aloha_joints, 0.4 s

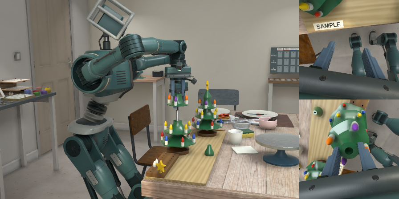R joints 115 28 -100 103 -68 87 -48, 413 -75 289, -1 0 -100, -86 -52 1, 35. L joints 100 51 -100 126 94 -84 55, 356 173 184, 0 0 -100, -33 -94 0, 55. Torso joints 371. Base. Camera 787 -1558 535, -32 93 -18, 95 32 -2
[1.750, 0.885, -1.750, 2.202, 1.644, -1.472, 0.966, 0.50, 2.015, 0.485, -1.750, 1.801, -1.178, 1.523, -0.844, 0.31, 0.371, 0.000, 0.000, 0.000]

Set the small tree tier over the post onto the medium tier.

[1.750, 0.885, -1.750, 2.202, 1.644, -1.472, 0.966, 0.50, 2.003, 0.492, -1.756, 1.819, -1.195, 1.502, -0.827, 0.25, 0.371, 0.000, 0.000, 0.000]
